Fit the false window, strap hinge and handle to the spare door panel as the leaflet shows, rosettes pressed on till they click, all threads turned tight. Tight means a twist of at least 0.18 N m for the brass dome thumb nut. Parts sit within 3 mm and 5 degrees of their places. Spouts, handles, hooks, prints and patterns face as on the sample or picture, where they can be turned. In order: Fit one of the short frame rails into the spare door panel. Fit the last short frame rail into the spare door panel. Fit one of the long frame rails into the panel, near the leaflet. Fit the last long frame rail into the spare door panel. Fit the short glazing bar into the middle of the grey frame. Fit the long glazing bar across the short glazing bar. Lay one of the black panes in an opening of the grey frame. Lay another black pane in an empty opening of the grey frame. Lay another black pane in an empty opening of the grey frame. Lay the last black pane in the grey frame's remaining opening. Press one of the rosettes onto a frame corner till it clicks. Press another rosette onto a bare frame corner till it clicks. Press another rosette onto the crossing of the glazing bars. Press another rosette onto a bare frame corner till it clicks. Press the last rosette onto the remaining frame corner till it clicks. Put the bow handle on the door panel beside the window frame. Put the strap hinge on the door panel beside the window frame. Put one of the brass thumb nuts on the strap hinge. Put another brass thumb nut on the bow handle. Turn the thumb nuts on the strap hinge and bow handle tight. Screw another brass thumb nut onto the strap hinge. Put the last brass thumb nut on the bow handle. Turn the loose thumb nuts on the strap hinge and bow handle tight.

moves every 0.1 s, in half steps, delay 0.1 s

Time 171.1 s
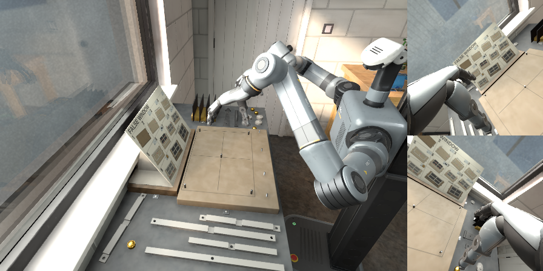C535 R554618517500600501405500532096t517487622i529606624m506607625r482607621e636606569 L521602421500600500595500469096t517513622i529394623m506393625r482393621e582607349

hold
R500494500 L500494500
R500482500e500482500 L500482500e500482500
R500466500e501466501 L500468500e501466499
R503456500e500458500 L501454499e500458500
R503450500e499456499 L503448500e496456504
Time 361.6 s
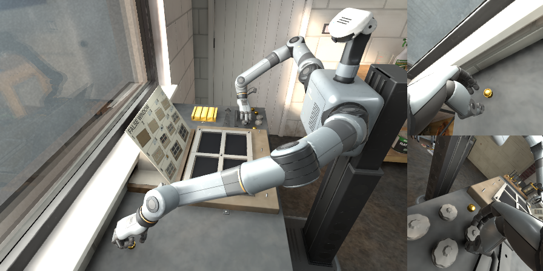C535 R561683555500600500511500401037t517517624i526571625m506570625r487541566e624582578 L443673355498600500599502513033t517478623i526428625m506429625r487460567e551590352

Rr500500497
Rt501515498i500494499m500492498r500500497
hold
Rr500500497
hold
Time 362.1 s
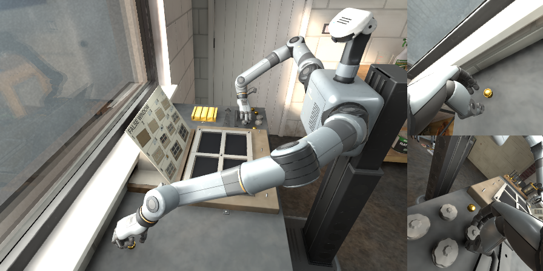C535 R561683555500600500511500401035t517518624i526570625m506570625r487541561e624582578 L443673355498600500599502513033t517478623i526428625m506429625r487460567e551590352

Rr500500497
R500488500
R500466500
R493448496500504500500r500501498
R482438490500508500500
R462442482500516500500
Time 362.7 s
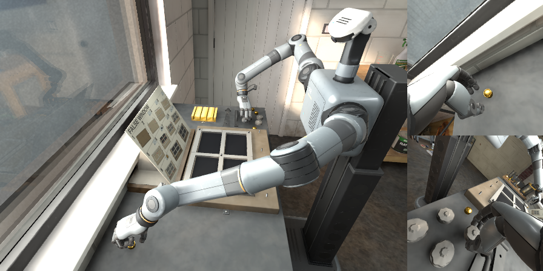C535 R560675554500600499509500400035t517519624i526570625m506570625r487541557e627578577 L443673355498600500599502513033t517478623i526428625m506429625r487460567e551590352

R440460471499526499500t500514497r500502499
R424474464499532499500
R420484463500534500500
R421490462499534501500e465518503
R423492460499534501500
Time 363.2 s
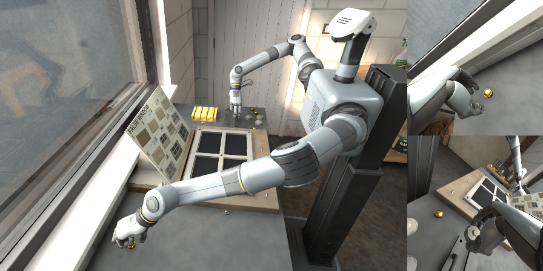C535 R542666546500600499482499402035t516519624i526570625m506570625r486543556e620582578 L443673355498600500599502513033t517478623i526428625m506429625r487460567e552591352

R420490460501534501500
R420492460501534501500
R420494460500534503500
R420494460500536503500
R420492460499536501500
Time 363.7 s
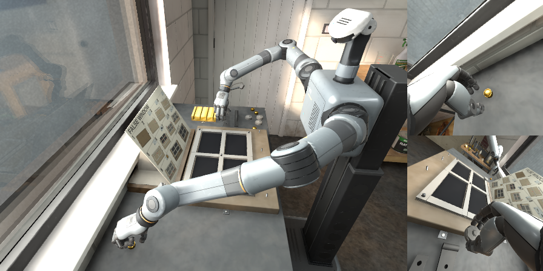C535 R520664535499600499451499413035t516519624i526570625m506570625r486543556e608588578 L443673355498600500599502513033t517478623i526428625m506429625r487460567e552591352

R420492460499534501500
R420494460501534501500
R423498460501534501500
R432502465500530503500e449510482
R448508475500522503500e457510483
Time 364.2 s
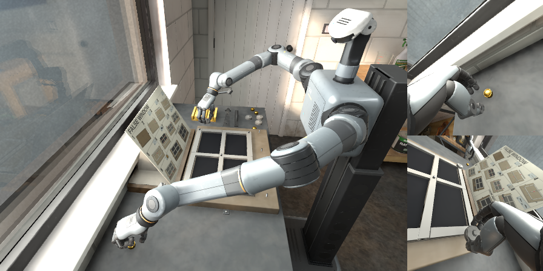C535 R498663524499600499426499433035t516519624i526570625m506570625r486543556e593593574 L443673355498600500599502513033t517478623i526428625m506429625r487460567e552591352

R469516486501514501500
R490526496t502514498m500491497
R499524501
hold
hold
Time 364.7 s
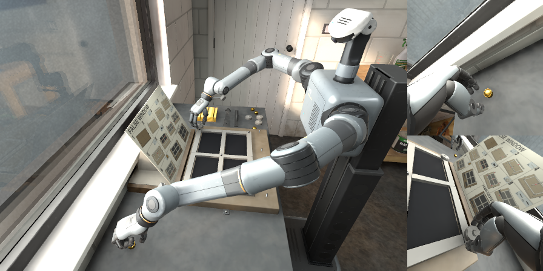C535 R492667521499600500420499440035t516518624i526570625m506570625r486543556e589596572 L443673355498600500599502513033t517478623i526428625m506429625r487460567e552591352

hold
hold
hold
hold
R503504500
R504508498501498501500
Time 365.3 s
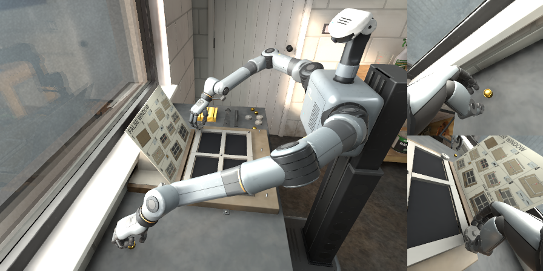C535 R492668521498600500420499440035t516518624i526570625m506570625r486543556e589596572 L443673355498600500599502513033t517478623i526428625m506429625r487460567e552591352

R503508497
R501508499500498500500
R500510500
R500510500
R500510500
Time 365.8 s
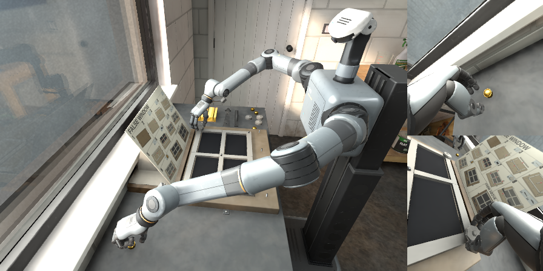C535 R493670521498600500421499438035t516518624i526570625m506570625r486543556e589597572 L443673355498600500599502513033t517478623i526428625m506429625r487460567e552591352

R500510500
R500506500
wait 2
Rt502522495i499490498m500488496r500499501
R500504500t503532491i499485496m500484494
R500510500m500483494
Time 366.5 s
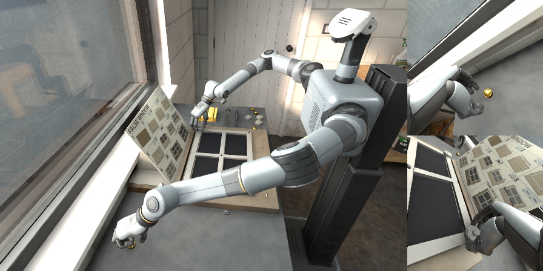C535 R492672521498600500421499438034t516519624i526569625m506569625r486542557e589598572 L443673355498600500599502513033t517478623i526428625m506429625r487460567e552591352

R501514501t503533490i499484495m500482493
R501516501
R501520501i499485496
R501520501
hold
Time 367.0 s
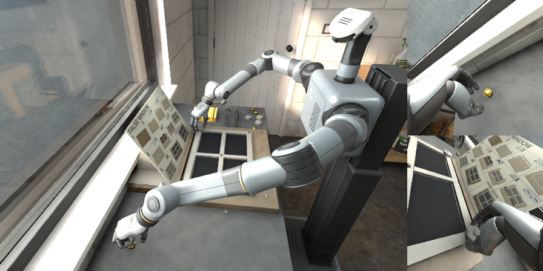C535 R492672521497600500421498438033t516519623i525568624m506569625r486542557e589598572 L444673355498600500599502513033t517478623i526428625m506429625r487460567e552591352

hold
R501512501
R501504501
R500498500
R500494500
hold
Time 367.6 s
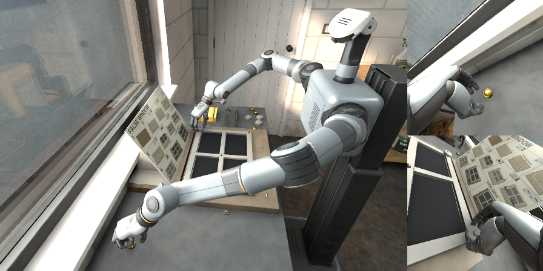C535 R493672521499600500421499438033t516520623i525568624m506569625r486542557e589598572 L443673355498600500599502513033t517478623i526428625m506429625r487460567e552591352

Rt504526494i499488497m500485495r500501499
Rt504526493m500485494
R500496500t504530492i499486496m500483493
Rt503524494i499489497m500486495
Rt501508499i500496499m500495499
R500496500t500499500i500501500m500501500
Rt500499500i500501500m500501500
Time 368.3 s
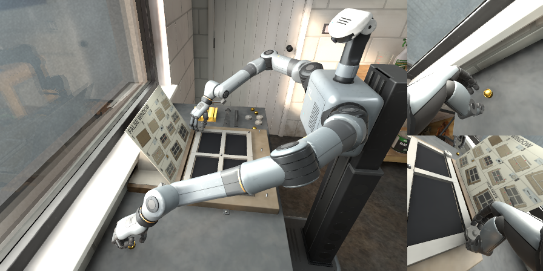C535 R492672521498600500421499438036t516518624i526570625m506570626r486543556e589598572 L443673355498600500599502513033t517478623i526428625m506429625r487460567e552591352

Rt500499500i500502500m500502500
Rt500498500i500502500m500502500
Rt500496500i501506500m500507499r500499502
Rt500492500i501510500m500511499r500499505
Rt501495500i501509500m500509499r500499506
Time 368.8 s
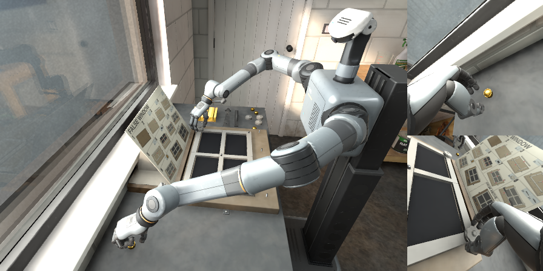C535 R492671521498600500421499438047t516513624i526576625m506578626r487542558e589598572 L443673355498600500599502513033t517478623i526428625m506429625r487460567e552591352

Rr500499505
Rt501500500m500501499r500499505
Rt500501500r500499504
Rr500499503
R500498500r500499502
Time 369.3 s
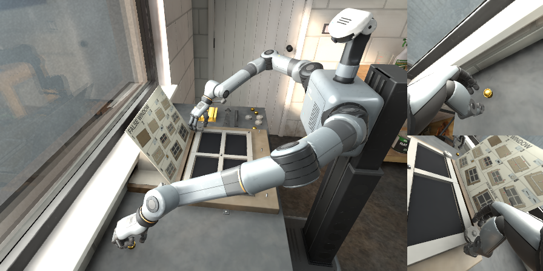C535 R492671521498600500421499438054t517511624i527581625m506582624r487541566e589598572 L443673355498600500599502513033t517478623i526428625m506429625r487460567e552591352

R500494500
R500470500
R504450504
R526456518
R550474534
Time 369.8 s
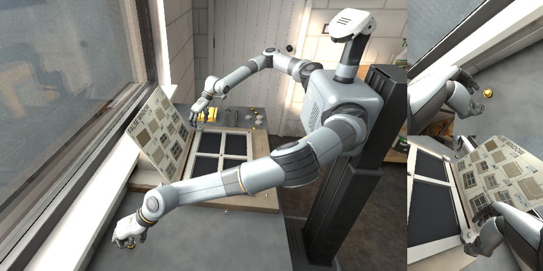C535 R495663522498600500421498438054t517512624i527582625m506582624r487540567e593594574 L443673355498600500599502513033t517478623i526428625m506429625r487460567e552591352

R569492551
R581500559
R585504560
R584506562499502499500
R584508562
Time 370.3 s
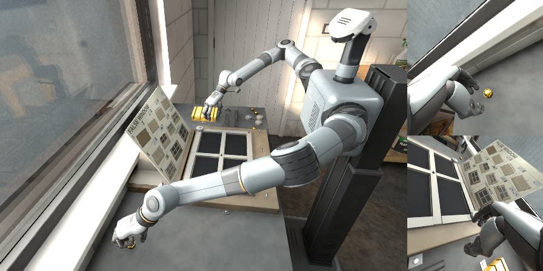C535 R516663538498600500421498439054t517512624i527582625m506582624r487540567e615584578 L443673355498600500599502513033t517478623i526428625m506429625r487460567e552591352

R585510560
R585510560
R584510562
R583510563
R583510561e557472478
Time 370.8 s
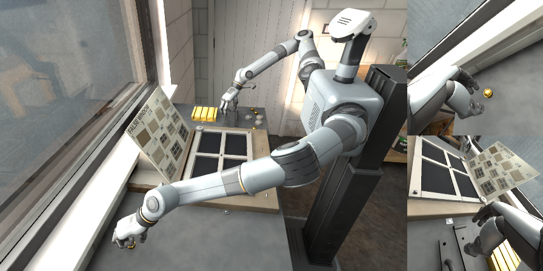C535 R540665555498600500421498439054t517512624i527582625m506582624r487540567e634572574 L443673355498600500599502513033t517478623i526428625m506429625r487460567e552591352

R584510562501500499500e557482478
R583512561e551484479
R581518559
R574526555
R552534538
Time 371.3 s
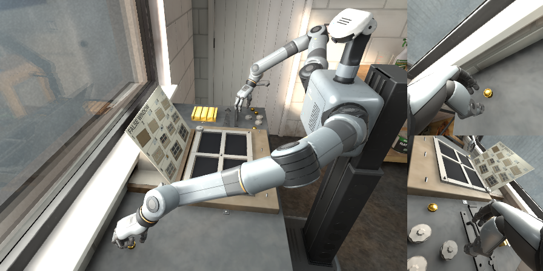C535 R562670571498600500421498439054t517512624i527582625m506582624r487540567e647568569 L443673355498600500599502513033t517478623i526428625m506429625r487460567e552591352

R527538521
R510526509
R503508503
hold
hold
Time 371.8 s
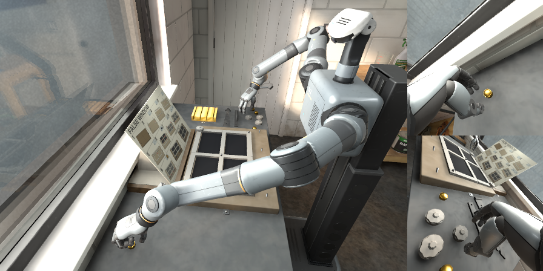C535 R566675574498600500421498439054t517512624i527582625m506582624r487540567e646569570 L443673355498600500599502513033t517478623i526428625m506429625r487460567e552591352

hold
R500500500500502500500
hold
hold
R507506493
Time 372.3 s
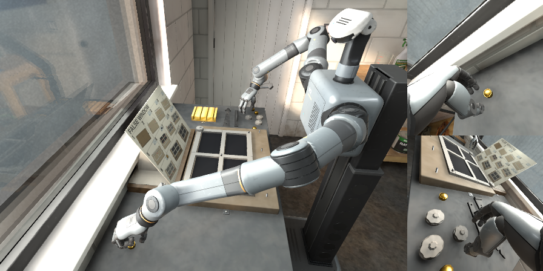C535 R566675574498600500420499440054t517512624i527582625m506582624r487540567e646569570 L443673355498600500599502513033t517478623i526428625m506429625r487460567e552591352

R513512485500502500500
R515514484500504500500
R513516485
R509524490
R503530494499500499500
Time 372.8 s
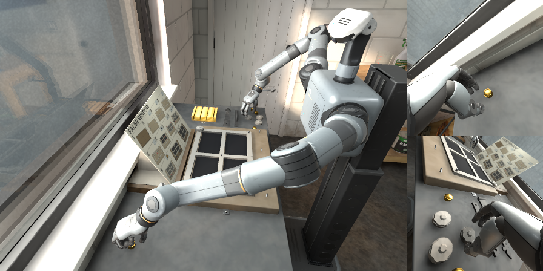C535 R570679570498600500419499441054t517512624i527582625m506582624r487540567e646569570 L443673355498600500599502513033t517478623i526428625m506429625r487460567e552591352

R499524499
R500516500
hold
R500502500
hold
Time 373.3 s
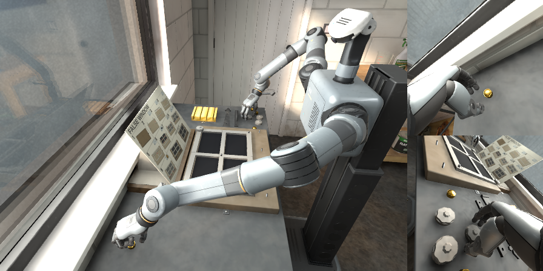C535 R569683570499600499419499441054t517512624i527582625m506582624r487540567e644570571 L443673355498600500599502513033t517478623i526428625m506429625r487460567e552591352

hold
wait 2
Rt500505500i500495500m500495500
hold
Ri500495500m500495500
R500500500t500505500i500495500m500495500
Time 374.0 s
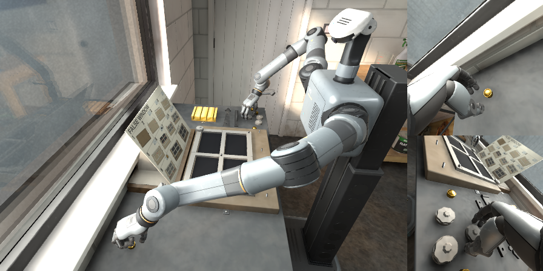C535 R569683570499600500419499441048t517514624i526577625m506578624r487540567e644570571 L443673355498600500599502513033t517478623i526428625m506429625r487460567e552591352

Ri500495500m500495500
Rt500504500i500495500m500495500
Rt500504500i500495500m500495500
Rt500505500i499495500m500495500
Rt500501500i499494500m500500501
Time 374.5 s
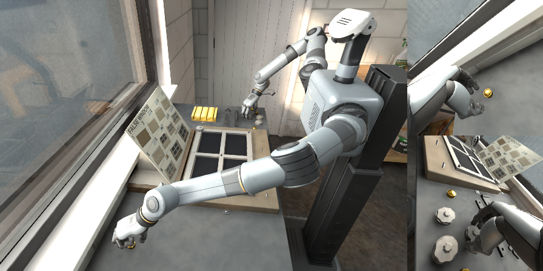C535 R569683570499600500419499441037t517517624i526571625m506571625r487540567e644570571 L443673355498600500599502513033t517478623i526428625m506429625r487460567e552591352

Rt500505499i500498499m500499499
Rt501511498i500497498m500497498r500500497
Ri500497499
Rr500500497
Ri500495499m500495499r500500497
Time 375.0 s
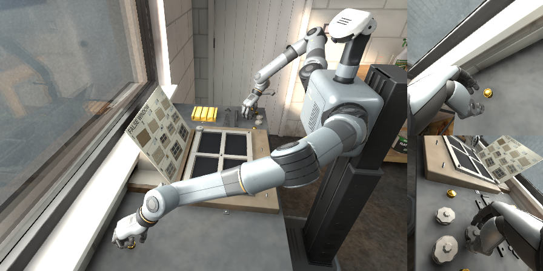C535 R569683570499600500419499441035t517519623i526570624m506571624r487540564e644570571 L443673355498600500599502513033t517478623i526428625m506429625r487460567e552591352

Rr500500497
Rr500500497
hold
R500488500m500496499r500500497
R500466500
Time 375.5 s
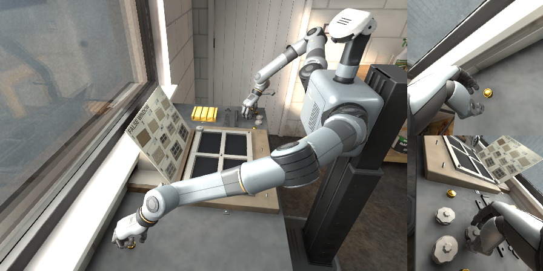C535 R569683570499600499419499441035t517519623i526570624m506571624r487540560e644570571 L443673355498600500599502513033t517478623i526428625m506429625r487460567e552591352

R493448493
R479442481r500501499
R461448465
R442462448
R429476436r500501499
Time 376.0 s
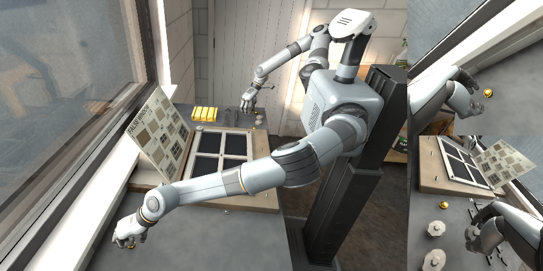C535 R563670565499600500419499441035t517519623i526570624m506571624r487541558e647566568 L443673355498600500599502513033t517478623i526428625m506429625r487460567e552591352

R425490430
R427496426
R431496424t501511498i500494499m500495499r500501499
R435496420t501513498m500494499
R437498417i499493499r500501500
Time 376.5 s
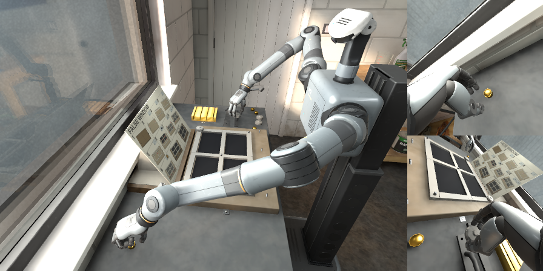C535 R543667545500600500419500441035t517519623i526570624m506571624r486542556e633572574 L443673355498600500599502513033t517478623i526428625m506429625r487460567e552591352

R440498414499498501500t501513498m500494498
R443498414
R447496412
R453496409
R460496407
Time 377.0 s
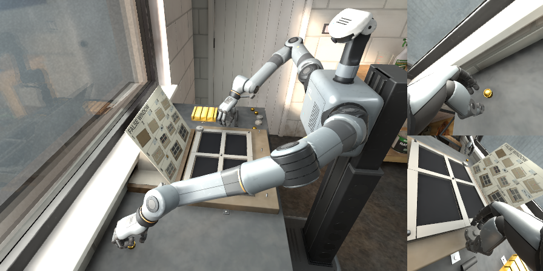C535 R527667521499600500420499440034t516519623i526569625m506570624r486543557e616589579 L443673355498600500599502513033t517478623i526428625m506429625r487460567e552591352

R465496404
R469498403e423560484
R475498399501498501500
R483496399
R490496400
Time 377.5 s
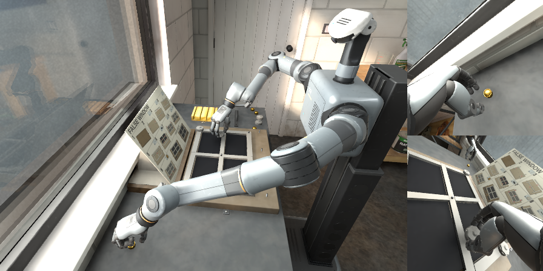C535 R518666494499600500420500440034t516519623i526569625m506570624r486543557e595606574 L443673355498600500599502513033t517478623i526428625m506429625r487460567e552591352

R497498398
R502500399
R507504415
R508512440
R505512467
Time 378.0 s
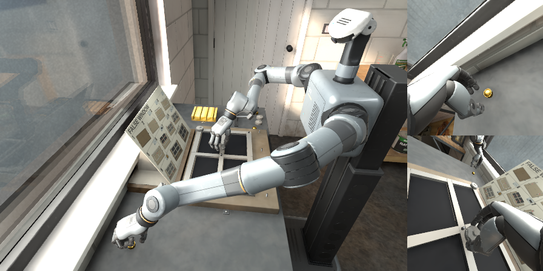C535 R518667468499600501420499440034t516519623i526569625m506570624r486543557e579618562 L443673355498600500599502513033t517478623i526428625m506429625r487460567e552591352

R504506487
hold
R500500500500498500500
hold
hold
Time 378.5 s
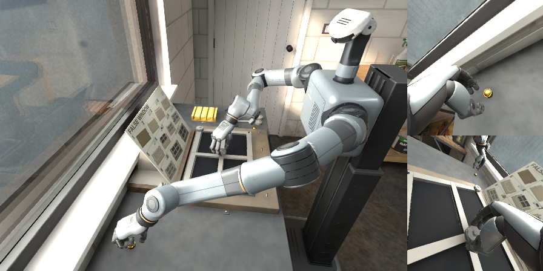C535 R518668465499600500420499439034t516519623i526569625m506570624r486543557e578619561 L443673355498600500599502513033t517478623i526428625m506429625r487460567e552591352

hold
R500500503
hold
hold
hold
R501502499499506501500e500498500
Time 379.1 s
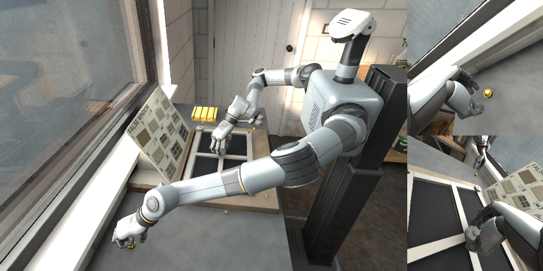C535 R518668465499600500420499439034t516519623i526569625m506570624r486543557e578619561 L443673355498600500599502513033t517478623i526428625m506429625r487460567e552591352

R501504499499510501500e501506499
R501506499
R500508500
R500510500
R500510500
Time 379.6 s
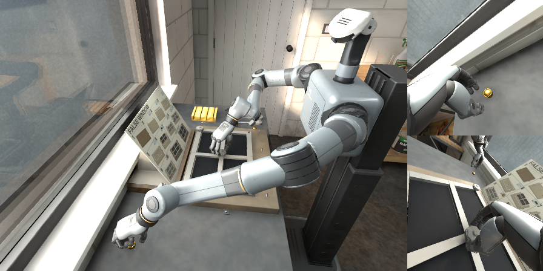C535 R518670465498600500418498443034t516519623i526569625m506570624r486543557e579621561 L443673355498600500599502513033t517478623i526428625m506429625r487460567e552591352

R500510500
R501510501
hold
R500502500
hold
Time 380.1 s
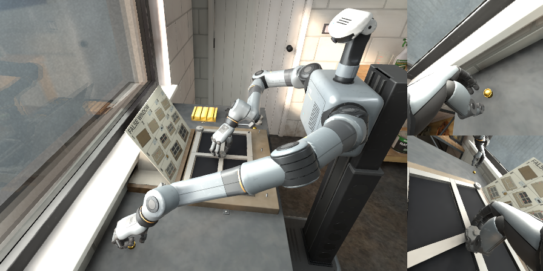C535 R518672465498600500418498443034t516519623i526569625m506570624r486543557e579622560 L443673355498600500599502513033t517478623i526428625m506429625r487460567e552591352

hold
R500502500t503517497i499491498m500493498
R500504500t504527493i499487496m500488496r500500501
R500508500t504531491i499484496m500486496
R500512500t504532490i499483495m500485495
R500516500r500500499
R500518500
R501520501
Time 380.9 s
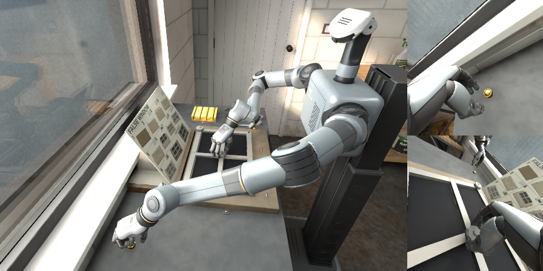C535 R518673465497600500418498443033t517520623i525568624m506570624r486543557e579622560 L443673355498600500599502513033t517478623i526428625m506429625r487460567e552591352

hold
hold
R501512501
R501502501
R501498501
R501494501
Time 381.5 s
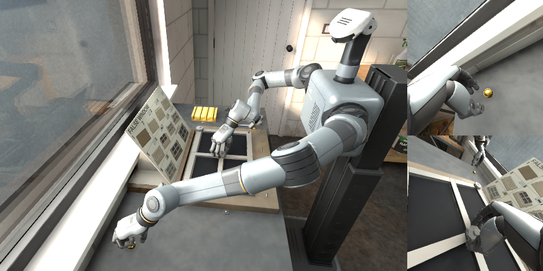C535 R518672465498600500418498443032t517520623i525568624m506570624r486543556e579622560 L443673355498600500599502513033t517478623i526428625m506429625r487460567e552591352

R501494501
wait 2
Rt501516497i499492498m500492498
Rt500501500i500500501m500499500
R500496500t500499500i500501500m500501500
Rt500499500i500501500m500501500
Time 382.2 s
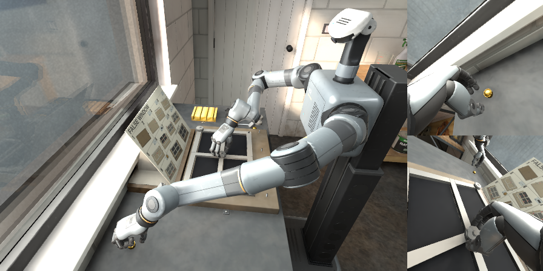C535 R518672465498600500418498443035t517519624i526570625m506571625r486543556e579622560 L443673355498600500599502513033t517478623i526428625m506429625r487460567e552591352

Rt500499499i500502499m500502499
Rt500498500i500503500m500503500
Rt500493500i501509500m500508500r500499504
Rt500493500i501510500m500509500r500499505
Rr500499505
Rt500498500r500499505
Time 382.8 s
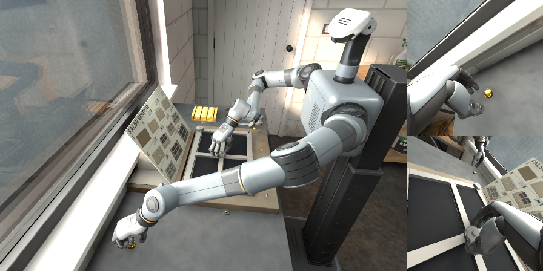C535 R518671465498600500418498443051t517512623i527580625m506580625r487542560e579622560 L443673355498600500599502513033t517478623i526428625m506429625r487460567e552591352

Rr500499505
Rr500499504
hold
hold
R501488501r500500501
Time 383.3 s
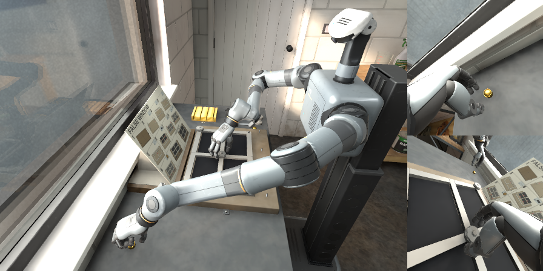C535 R518671465498600500418498443054t517511623i527582625m506582625r487540566e579622560 L443673355498600500599502513033t517478623i526428625m506429625r487460567e552591352

R501468501
R509462514500496500500
R525472535500484500500
R537482557500474500500e554444554
R549492574499470499500
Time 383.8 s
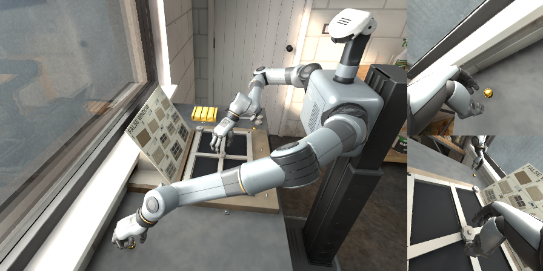C535 R522664470498600500423498436054t517511623i527582625m506582625r487540567e585613568 L443673355498600500599502513033t517478623i526428625m506429625r487460567e552591352

R552498579499466499500
R554502581500464500500
R552502579501466499500
R551504578501466499500e577438518
R550506579501466499500e576456511
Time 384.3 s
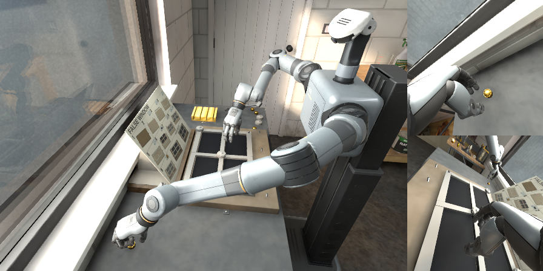C535 R536664492498600499447499415054t517511623i527582625m506582625r487540567e608593578 L443673355498600500599502513033t517478623i526428625m506429625r487460567e552591352

R553508582500464497500e568452505
R554506581500464497500e556446497
R553504582501464499500
R552506579501464499500
R552504579500464500500
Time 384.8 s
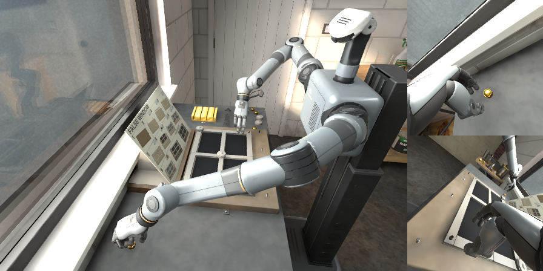C535 R551665514499600499478499402054t517511623i527582625m506582625r487540567e625579578 L443673355498600500599502513033t517478623i526428625m506429625r487460567e552591352

R553506582499464499500
R553508582500464497500
R554514581503466497500
R554518581501466499500
R552520579501464499500
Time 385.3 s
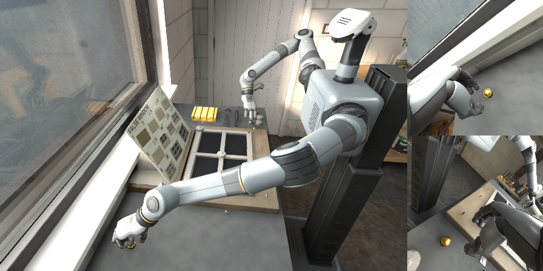C535 R566668536499600499511499401054t517511623i527582625m506582625r487540567e631571574 L443673355498600500599502513033t517478623i526428625m506429625r487460567e552591352

R552526579501464499500
R543528568501470499500
R531530549501478499500
R518522527501488499500
R509510511501496499500
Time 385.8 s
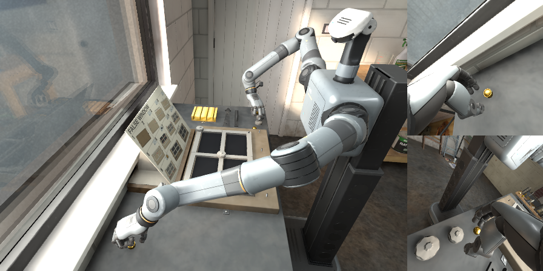C535 R577674553500600499537499407054t517511623i527582625m506582625r487540567e632572575 L443673355498600500599502513033t517478623i526428625m506429625r487460567e552591352

hold
R500500500
hold
hold
hold
hold
